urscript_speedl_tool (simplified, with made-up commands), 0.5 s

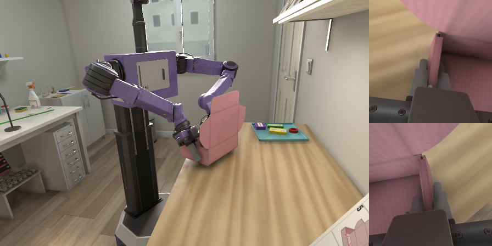R 40 437 825, 45 79 -42, -69 0 -73, 13. L 192 437 984, 45 79 -42, -69 0 -73, 13. Base. Camera 1305, -2 33 94, 100 5 0

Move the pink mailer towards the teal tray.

right: speedl(in_tool([0.039, 0.003, 0.030, 0.00, 0.00, 0.00]), a=5)
right: rq_move(245)
left: speedl(in_tool([0.037, 0.002, 0.029, 0.00, 0.00, 0.00]), a=5)
left: rq_move(243)
set_base([0.001, 0.000, 0.000])
